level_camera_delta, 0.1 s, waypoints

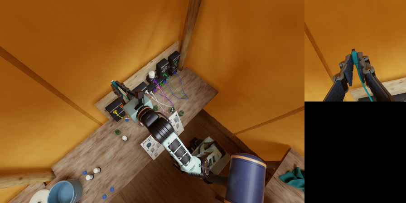R -169 535 309, -66 20 73, 74 -1 67, 12. Base. Camera 1453, -3 91 40, 100 3 0

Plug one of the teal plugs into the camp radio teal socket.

R500499500500500500488 B493431500
